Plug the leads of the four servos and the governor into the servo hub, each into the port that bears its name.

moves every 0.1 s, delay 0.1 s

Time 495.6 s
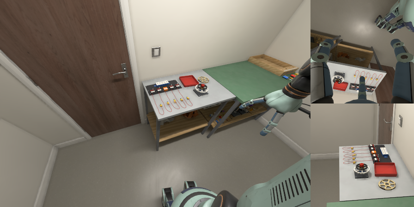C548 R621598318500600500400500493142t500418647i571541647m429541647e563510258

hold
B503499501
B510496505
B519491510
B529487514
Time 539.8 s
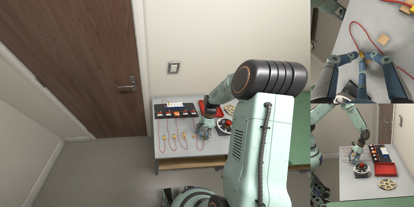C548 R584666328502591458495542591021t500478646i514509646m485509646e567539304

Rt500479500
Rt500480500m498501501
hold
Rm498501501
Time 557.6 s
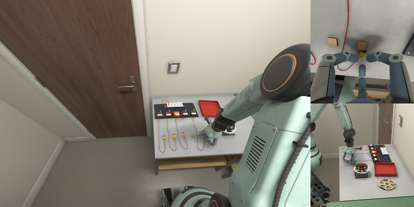C548 R587668323500600500595500469021t500482633i516509633m484509632e570526290

hold
hold
R500500500
hold
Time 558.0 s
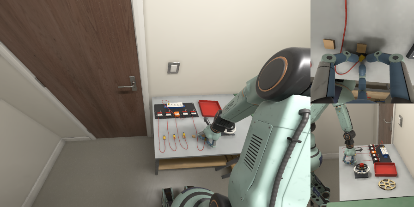C548 R587671323500600500595500469021t500482633i516509633m484509632e570528292

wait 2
R500502500
R500503500
R500504500
R500504500
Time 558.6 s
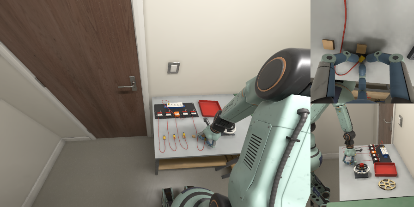C548 R587672323500600500595500469021t500482633i516509633m484509632e571528292

R500504500
R500500500
Rt500499500
hold
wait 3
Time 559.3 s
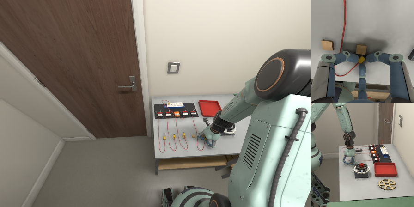C548 R587672323500600500595500469021t500481632i516509632m484509632e571529293

hold
Ri500499500
R500501500
hold
R500501500
hold
Rt500500501
Ri500500501
Rm499500501
Rt500505501i496498501m503498501
Rt500505500i496498500m504498500
Rt500505500i495498500m504497500
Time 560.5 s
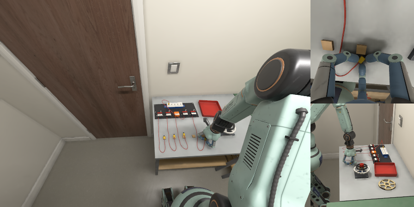C548 R587672323500600500595500469017t500484633i514508633m485509633e571529293

Rt500499500i500500499m505497500
Rt500500499i499499499m501499499
Rt500503498i496497497m503498497
R500501501t500504498i495497497m503498497
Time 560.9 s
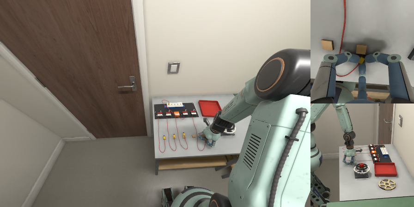C548 R587672323500600500595500469014t500485632i513508632m488507632e571529293

hold
hold
hold
R500501500
hold
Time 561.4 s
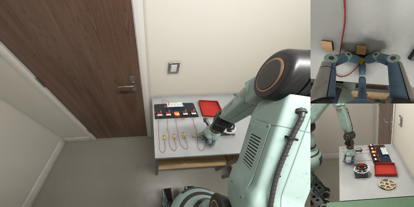C548 R587672323500600500595500469012t500486632i512507632m488507632e571529293

hold
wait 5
R500498500
R500495500i497496498
R500491500i496497498m503498498
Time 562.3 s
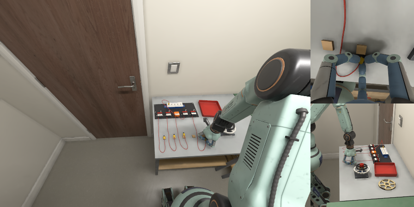C548 R587672323500600500595500469012t500486632i512507632m488507632e571529293

R500487500
R500487501500496500500
R500489502500492500500
R499493506500488500500
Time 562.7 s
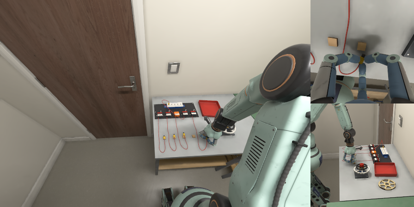C548 R587667324500600500596500473012t500486632i512507632m489507632e569526289

R498497510500485500500
R498500511499484500500
R498502509499485500500
R499504507500488501500
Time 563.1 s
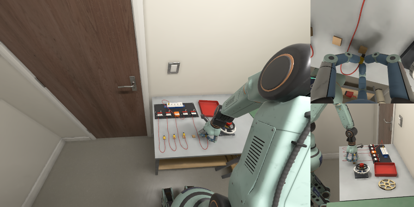C548 R586665328500600500600500494012t500486632i512507632m489507631e568526289

R500506504501491501500
R500507501501495500500
R500507500
R500506500
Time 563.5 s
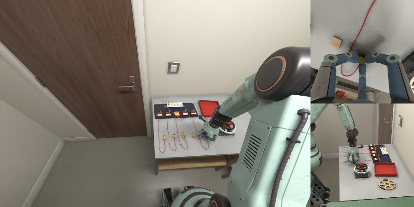C548 R586668329500600500600500506012t500486632i512507632m489507631e569528292

R500504500
R500503500
R500503500
hold
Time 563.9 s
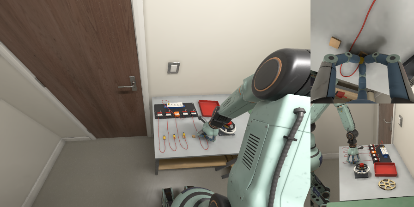C548 R586670329500600500600500506012t500486632i512507632m489507631e569529293

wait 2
Ri497498498
Rt500499499i501500499m499500500
Rt500495500i505502500m495503501
Rt500494500i506503500m493503501
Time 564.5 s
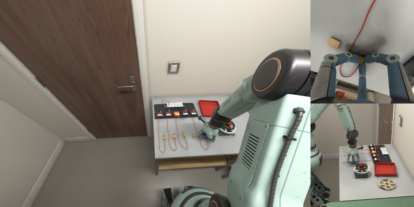C548 R586670329500600500600500506012t500485632i512507632m488507632e570529294

Rt500495501i506503501m494503501
Ri503502501
Rt500499500
hold
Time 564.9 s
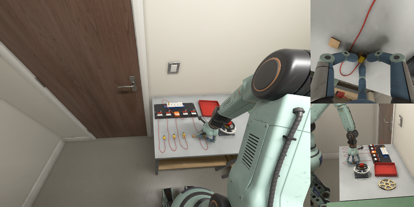C548 R586670329500600500600500506026t500479633i518510633m482511633e570529294

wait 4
R500496500
R500488500
R500482500
R500481500
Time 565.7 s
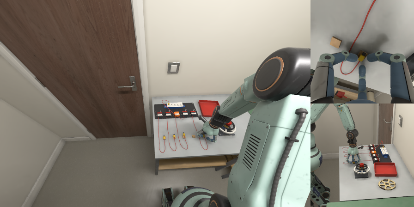C548 R586668329500600500600500506026t500479632i518510633m481511633e569528292

R500481500
R500482500
R500485500
hold
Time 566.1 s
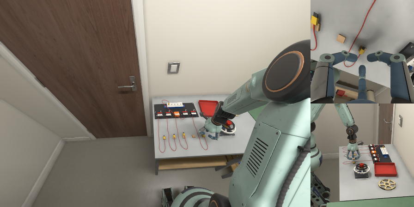C548 R586659329500600500600500506026t500479632i518510633m481511633e567523286

hold
hold
hold
Rt500498502i502501502m498501502
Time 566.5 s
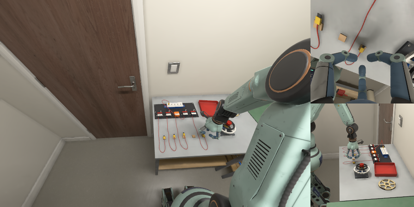C548 R586658329500600500600500506026t500479632i518510633m481511633e566522285

Rt500485511i513508511m487507511
Rt500464516i532519516m468518516
Rt500450512i545526511m455526511
Rt500456503i540523503m460523503
Rt500473498
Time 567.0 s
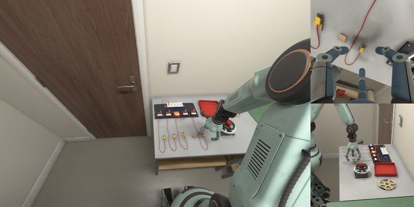C548 R586658329500600500600500506093t500445649i547527649m453527649e566522285

hold
hold
hold
R500499500500495500500t500512500i490494500m510494500
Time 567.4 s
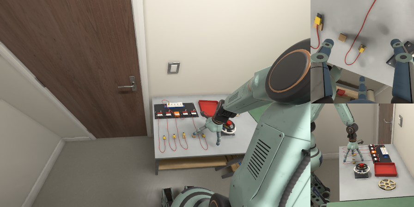C548 R586658329500600500600500506142t500418647i571541647m429541647e566522285

R500498500500490500500
R500497500500486500500t500511499i492495499m509495499
R500497500500483500500t500507499i492495499m508496499
R500497500500483500500t500506499i492495499m509495499
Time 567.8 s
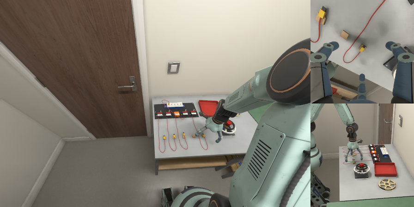C548 R586657329500600500597500523122t500431647i560535647m440534647e566522284

R501496500499483500500t500505500i491495500m510495500
R501496500498483501500t500505500i490494500m510494500
R500497501497483502500t500507500i489494500m511494500
R500498501497483502500t500508500i490494500m510494500
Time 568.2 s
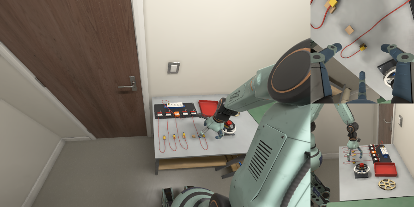C548 R586655329499600498588502547100t500438646i549528647m452528647e566521284

R500498501496483502500t500508500i490494500m510494500
R500498501495484503500t500508500i490494500m510494500
R500499502496484503500t500508500i490494500m510494500
R501500503496483503500t500508500i489494500m510494500
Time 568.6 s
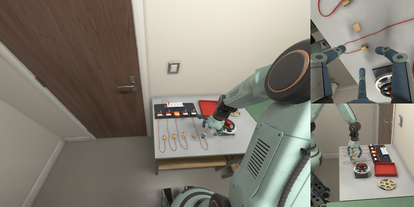C548 R586654329496600491573509568075t500449646i537521647m464521647e567522285

R501501503496483502500t500512500i489494500m511494500
R501502503496484502500t500512500i489494500m511494500
R501502503496484502500t500512500i489494500m511494500
R501502503495484503500t500512500i490494500m510494500
